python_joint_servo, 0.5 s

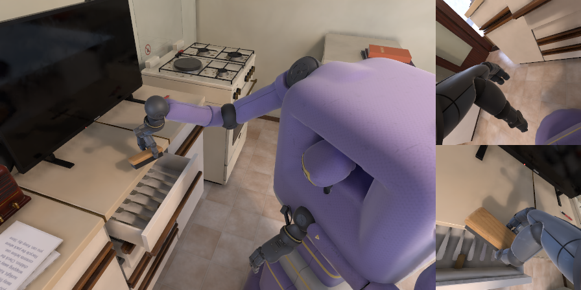R joints 37 38 -9 92 19 -111 71, 513 -461 914, -7 25 -97, 31 -91 -26, 38, tips 17 11 105, 26 64 106, 7 64 106. L joints 21 9 -80 104 -16 -92 79, 279 -29 726, -7 0 -100, -100 0 7, 83, tips 17 11 104, 26 -92 107, 7 -92 107. Torso joints 346. Camera 621 276 1511, -35 -70 -62, -90 43 2
right.servo_j([0.641, 0.658, -0.150, 1.608, 0.327, -1.939, 1.242])
right.gripper.move(0.038)
right.move_thumb(0.017, 0.011, 0.105)
right.move_index(0.026, 0.064, 0.106)
right.move_middle(0.007, 0.064, 0.106)
left.servo_j([0.359, 0.153, -1.394, 1.822, -0.283, -1.612, 1.377])
left.gripper.move(0.083)
left.move_thumb(0.017, 0.011, 0.104)
left.move_index(0.026, -0.092, 0.107)
left.move_middle(0.007, -0.092, 0.107)
torso.move(0.346)

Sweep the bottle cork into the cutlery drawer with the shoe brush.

right.servo_j([0.641, 0.658, -0.150, 1.607, 0.328, -1.939, 1.242])
right.gripper.move(0.023)
right.move_thumb(0.021, 0.044, 0.096)
right.move_index(0.026, 0.041, 0.097)
right.move_middle(0.007, 0.050, 0.102)
